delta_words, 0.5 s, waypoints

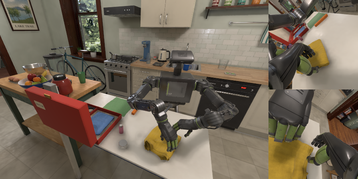R 190 572 470, -8 99 7, 65 11 -76, 46, tips 15 16 124, 21 76 125, 4 78 125, -12 79 122, -28 81 109. L 298 580 550, -10 99 7, 85 12 -52, 44, tips 15 -17 125, 21 -76 126, 4 -76 125, -13 -77 122, -28 -79 109. Base. Camera 1469, 0 45 89, 100 -1 0

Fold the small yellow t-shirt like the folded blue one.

R right 18 down 8 near 14 tipaway 3 ccw 12 tipleft 2 open 2t500499500i500502500m500501500r500500500l500500500 L left 16 down 9 away 3 tipaway 1 cw 5 tipleft 3 close 1t500500500i500500500m500500500r500500500l500500500 B500500500
